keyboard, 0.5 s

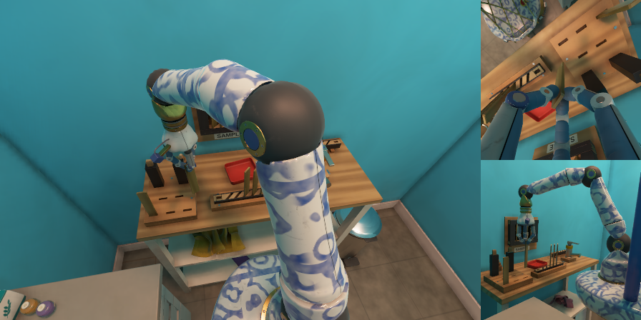R -157 501 434, 2 100 -2, -58 3 81, 4, tips 0 -11 147, 6 6 145, -7 6 145. Base. Camera 708, 0 74 67, 100 0 0

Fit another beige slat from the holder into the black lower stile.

> d102 f5 k1 q17 l1 x4
